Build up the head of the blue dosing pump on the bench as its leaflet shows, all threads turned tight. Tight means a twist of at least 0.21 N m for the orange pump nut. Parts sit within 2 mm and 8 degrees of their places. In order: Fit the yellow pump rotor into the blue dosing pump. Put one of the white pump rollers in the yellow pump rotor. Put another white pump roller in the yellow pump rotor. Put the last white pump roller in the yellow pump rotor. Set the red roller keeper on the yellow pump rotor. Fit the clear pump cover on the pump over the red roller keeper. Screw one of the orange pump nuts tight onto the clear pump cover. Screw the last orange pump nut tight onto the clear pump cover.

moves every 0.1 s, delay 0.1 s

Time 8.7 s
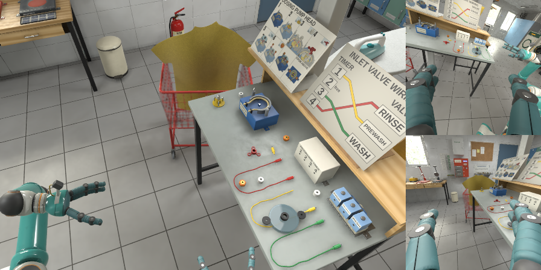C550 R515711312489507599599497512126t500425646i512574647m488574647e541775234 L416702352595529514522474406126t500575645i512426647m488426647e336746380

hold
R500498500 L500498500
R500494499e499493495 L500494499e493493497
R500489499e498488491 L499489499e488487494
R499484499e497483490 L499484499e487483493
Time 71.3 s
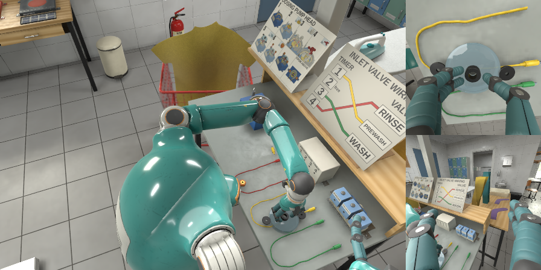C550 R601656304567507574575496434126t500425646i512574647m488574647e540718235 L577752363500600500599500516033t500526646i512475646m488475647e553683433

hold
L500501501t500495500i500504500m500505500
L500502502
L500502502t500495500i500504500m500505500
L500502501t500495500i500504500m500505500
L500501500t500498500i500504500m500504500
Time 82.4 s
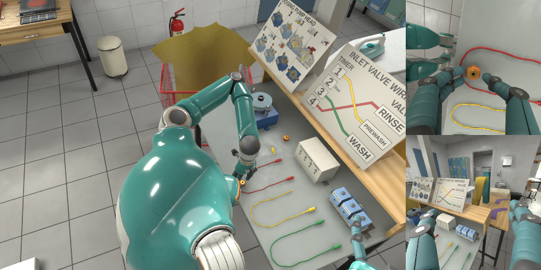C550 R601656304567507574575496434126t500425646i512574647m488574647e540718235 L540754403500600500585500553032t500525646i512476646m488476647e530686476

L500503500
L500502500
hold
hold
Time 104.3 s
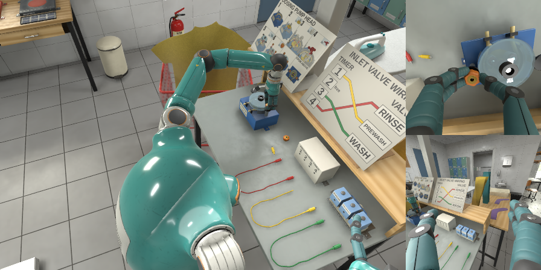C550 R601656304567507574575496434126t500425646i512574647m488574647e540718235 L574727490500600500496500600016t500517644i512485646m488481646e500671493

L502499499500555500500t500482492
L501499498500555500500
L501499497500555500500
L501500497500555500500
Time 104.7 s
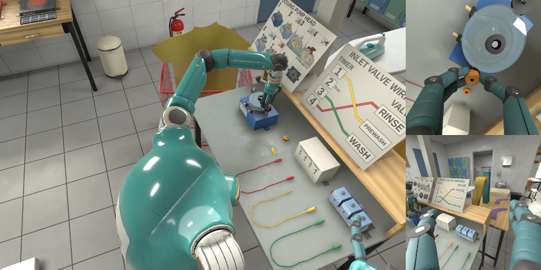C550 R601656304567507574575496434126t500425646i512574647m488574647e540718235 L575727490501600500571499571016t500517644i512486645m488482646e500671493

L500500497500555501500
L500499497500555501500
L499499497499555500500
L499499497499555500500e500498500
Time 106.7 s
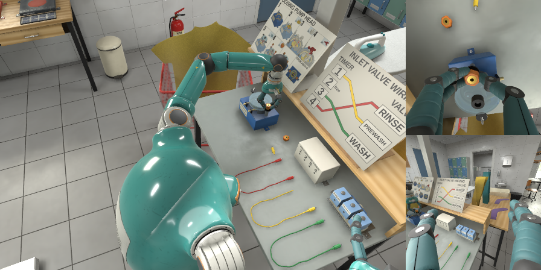C550 R601656304567507574575496434126t500425646i512574647m488574647e539718235 L574728488500600500401500488016t500516644i512486645m488482646e500674494

hold
L500499501501498500500t500486494i500508497m500511496
L500499501501496500500t500495498i500503499m500504499
L500500502500494500500t500501500i500499500m500499500
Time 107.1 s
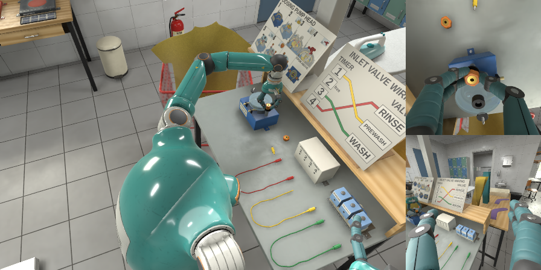C550 R601656304567507574575496434126t500425646i512574647m488574647e539718235 L574728488500600500401500488016t500517644i512486645m488481646e500674494

L500500502500492500500t500502500i500498500m500498500
L500500501500485500500t500503500i500497500m500497500
L499500501500476500500t500504500i500496500m500496500
L499500500500462500500t500506500i500492500m500495500
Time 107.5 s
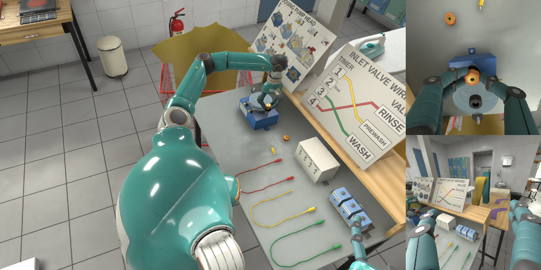C550 R601656304567507574575496434126t500425646i512574647m488574647e539718235 L574728489500600500403500475021t500520645i512483646m488479646e500674494

L500500500500451500500i500491500m500497500
L500500500500446500500t500503501i500492501e499496500
L501500500500445500500i500497501
L501500500500445500500
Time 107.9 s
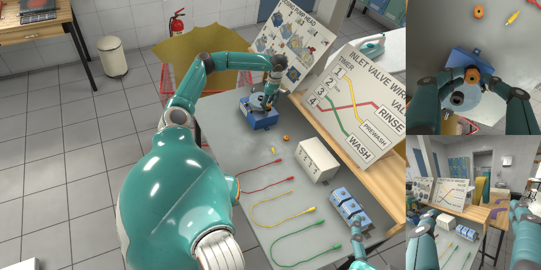C550 R601656304567507574575496434126t500425646i512574647m488574647e540718235 L574728489500600500440500420033t500525645i512475646m488475646e500674494

L501499499500446499500t500501500i500502500
L501500499500446500500
L500500500500445500500i500501500
L501500500500445500500e500496499
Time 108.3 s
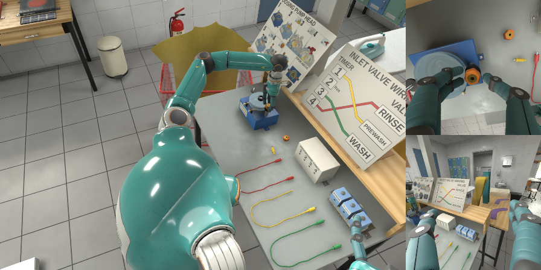C550 R601656304567507574575496434126t500425646i512574647m488574647e540718235 L575728488500600500518500402034t500526646i512475647m488475646e500673494

L501500501501445500500
L500500500501445500500
L500501500500446500500
L500500501500446500500
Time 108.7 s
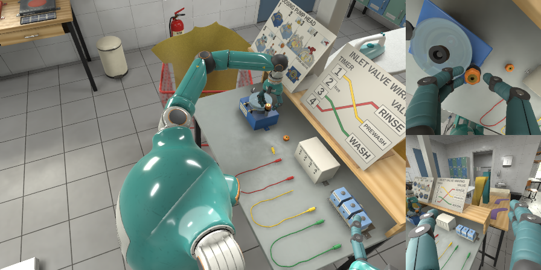C550 R601656304567507574575496434126t500425646i512574647m488574647e540718235 L575728489500600501585500448034t500526645i512475647m488475646e500672493

L500500501500445500500
L500500501500445500500e498497500
L500500501500445499500
L500499500500445499500
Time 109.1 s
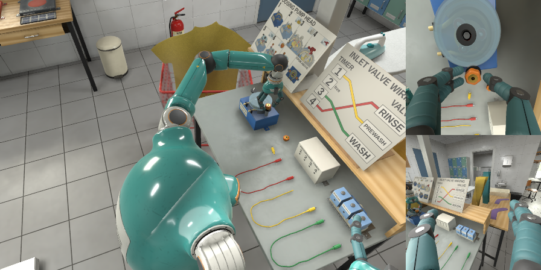C550 R601656304567507574575496434126t500425646i512574647m488574647e540718235 L575728489500600500596500527034t500526645i512475647m488475646e500672493

L499499500500445500500
L499500501500446500500
L500501501500446500500e500495499
L500500500500445500500
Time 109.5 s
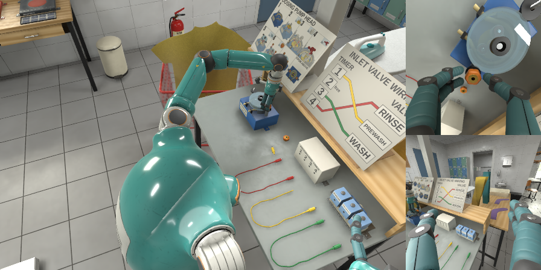C550 R601656304567507574575496434126t500425646i512574647m488574647e540718235 L575727489501600500545500589034t500526645i512475647m488475646e500671493

L499499499500445500500
L499501499500445500500
L499500500500445500500
L500500500500445500500
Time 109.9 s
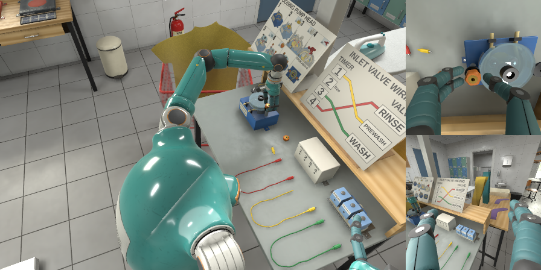C550 R601656304567507574575496434126t500425646i512574647m488574647e539718235 L574728489500600500465500593034t500526645i512475647m488475646e500670493

L500500500500448500500
L500500500500459500500
L499500500500472500500
L499500500500486500500
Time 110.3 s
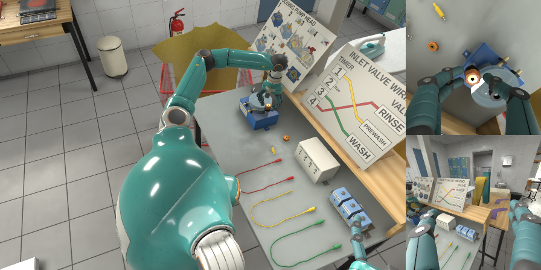C550 R601656304567507574575496434126t500425646i512574647m488574647e539718235 L574727489500600500411500545034t500526645i512475647m488475646e500669493

hold
L500500500500499500500
hold
hold
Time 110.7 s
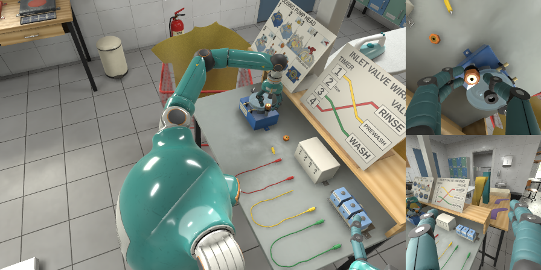C550 R601656304567507574575496434126t500425646i512574647m488574647e540718235 L574727489500600500406500533034t500526645i512475647m488475646e499669493

L501500500500501500500t500496500i500504500m500503500
L501499500500502500500t500489500i500511500m500511500
L501499500500503500500t500495499i500504499m500503500
L500500500500503500500t500498500i500502500m500501500
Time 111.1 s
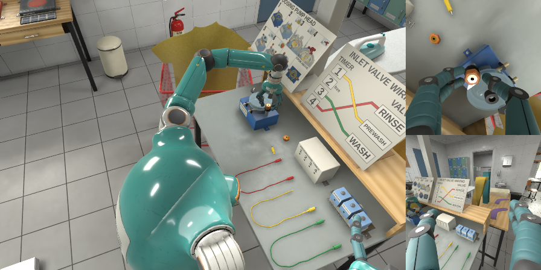C550 R601656304567507574575496434126t500425646i512574647m488574647e540718235 L574727489500600500406500534027t500523646i512478647m488478646e500669493

L500500500500504500500i500501500m500505500
L500500500500506500500i500499500m500504500
L500500500500512500500m500505500e500497500
L500500500500520500500t500495499i500504499m500503499
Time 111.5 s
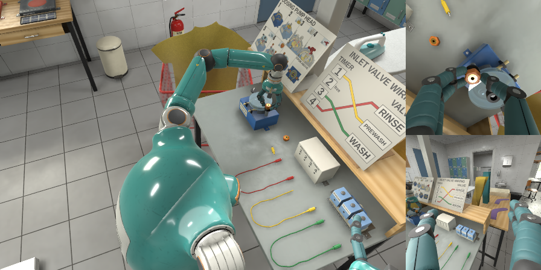C550 R601656304567507574575496434126t500425646i512574647m488574647e539718235 L574727489500600500408500540022t500521646i512481647m488482647e500669493

L500500500500534500500t500490497i500508498m500506498
L500500500500548500500t500486494i500512496m500509496
L500500500500554500500t500486494m500511496
L500500500500555500500t500486494i500512496m500511496
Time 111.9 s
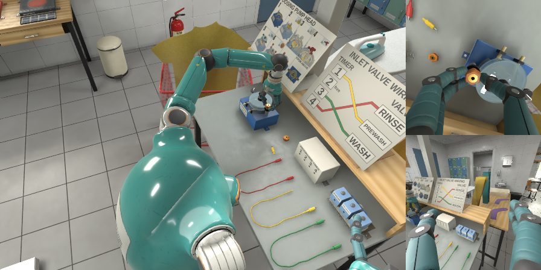C550 R601656304567507574575496434126t500425646i512574647m488574647e540718235 L575727489500600500439500579018t500518645i512482646m488484646e500669493

L500500500500555500500t500487495i500511496m500510496
L500500500500555501500
L500500500500554501500e501499499
L500500500500554500500t500486494
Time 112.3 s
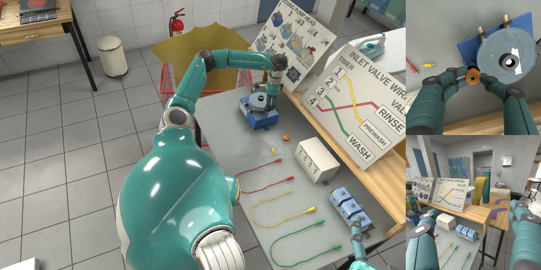C550 R601656304567507574575496434126t500425646i512574647m488574647e540718235 L575728489500600500517500599018t500518645i512482646m488484646e500671493

L500499500500555500500
L500500500500555500500t500487495
L501500500500555500500
L500499500500555500500
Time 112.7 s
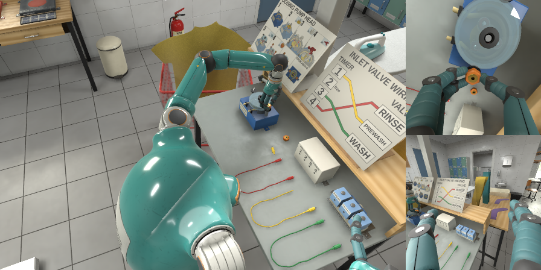C550 R601656304567507574575496434126t500425646i512574647m488574647e540718235 L575728489500600500584500554018t500518645i512482646m488484646e500671493

L500499499500555500500
L500500499500555500500e500499500
L500500499500555500500
L500500499500555500500
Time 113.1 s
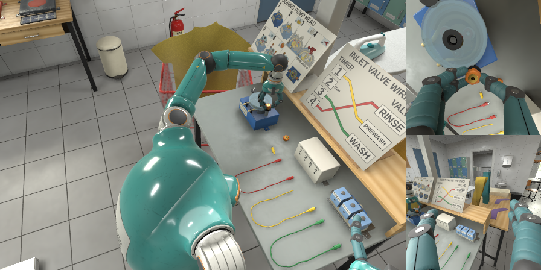C550 R601656304567507574575496434126t500425646i512574647m488574647e540718235 L575728489500600500597500475018t500518645i512482646m488484646e500672493

L500500499500555500500
L500500499500555500500
L500500499500555500500
L500500499500555501500t500486494i500513496m500511496
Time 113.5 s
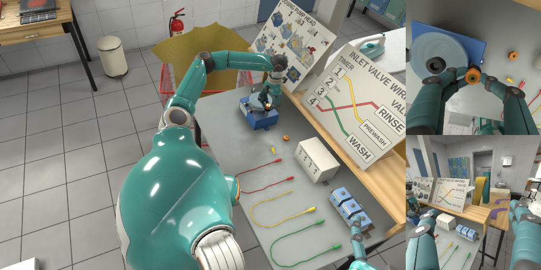C550 R601656304567507574575496434126t500425646i512574647m488574647e540718235 L575728489501600501547500412018t500518645i512482646m488484646e500673494

L500500499500555501500t500484493i500514495m500513495e500500500
L500500500499555500500t500482492i500516494m500514494
L500499500499555500500
L500499500500555500500
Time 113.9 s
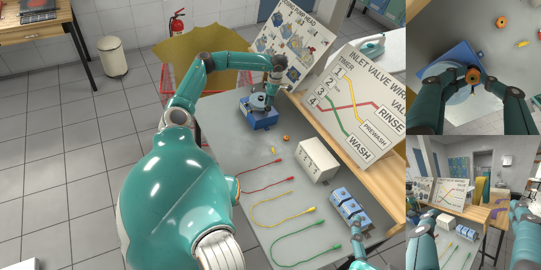C550 R601656304567507574575496434126t500425646i512574647m488574647e540718235 L574728489500600500466500406017t500517644i512482646m488484646e500673494

L500500499500555500500
L500500499500553500500e499499500
L500499499500544501500
L500499499500532501500
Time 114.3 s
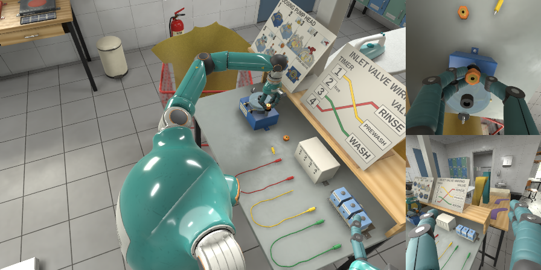C550 R601656304567507574575496434126t500425646i512574647m488574647e540718235 L574728489501600500408501460017t500517645i512482646m488484646e500674494

L500500499500517500500
hold
hold
hold
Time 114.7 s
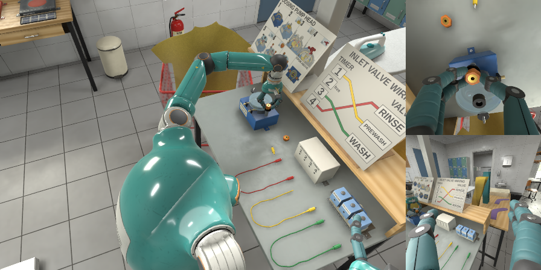C550 R601656304567507574575496434126t500425646i512574647m488574647e540718235 L574728489501600501401501490017t500517645i512482646m488484646e500674494

L500499499500498500500t500491497i500508498m500507498
L500499499500497500500t500499500i500501500m500501500
L500500499500495500500t500501500i500499500m500499500
L500500499500492500500t500502500i500497500m500497500
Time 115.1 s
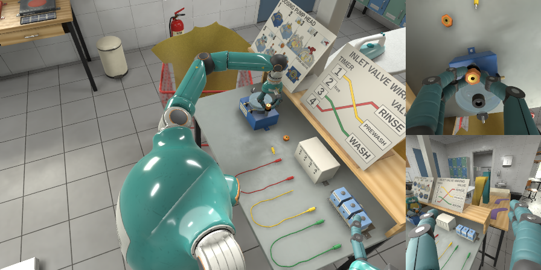C550 R601656304567507574575496434126t500425646i512574647m488574647e540718235 L574728489501600501401501487019t500519645i512481646m488483646e500674494

L500500499500485500500t500503500i500496500m500497500
L500500499500476500500t500505500i500495500m500494500
L500500499500464500500t500506500m500493500
L500500500500454500500t500504500m500495500
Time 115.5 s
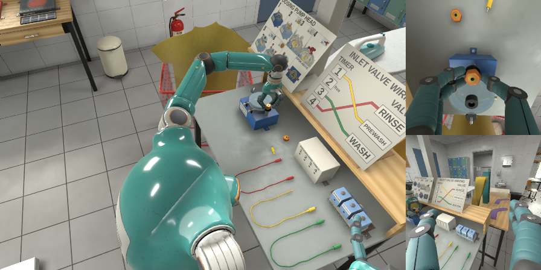C550 R601656304567507574575496434126t500425646i512574647m488574647e540718235 L574728489501600500409501459028t500523645i512477646m488479646e500674494

L500500500500450500500
L501500500500449500500e500496499
L501500500500449500500
L501500500500449499500
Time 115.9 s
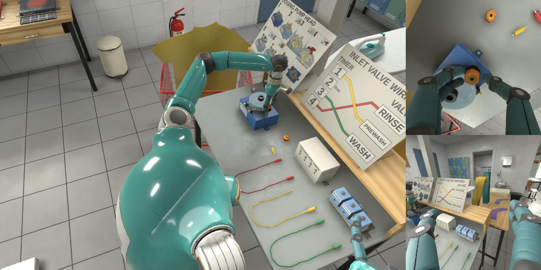C550 R601656304567507574575496434126t500425646i512574647m488574647e540718235 L575728488500600500461500408033t500526645i512476646m488475646e500674494

L500501500500449500500
L500500500500448500500
L501499500500448500500
L501499500500449500500
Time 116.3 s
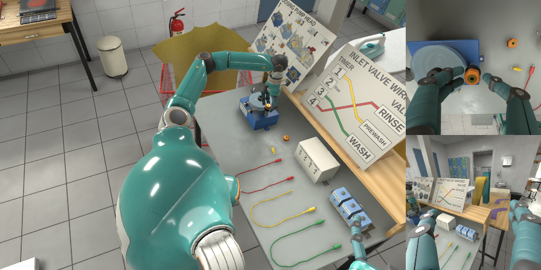C550 R601656304567507574575496434126t500425646i512574647m488574647e540718235 L575728488500600500537500407033t500526645i512476646m488475646e500673493

L500500500500449500500e501495499
L500500500501449500500
L500500501501449499500
L500501501500449499500
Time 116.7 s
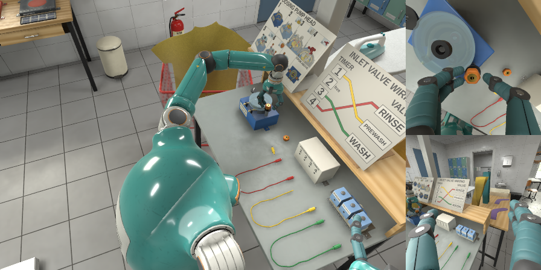C550 R601656304567507574575496434126t500425646i512574647m488574647e540718235 L575727489500600500592500460033t500526645i512476646m488475646e501672493

L500500501500449500500
L500500501500449500500
L500500500500449500500
L500500501500449500500
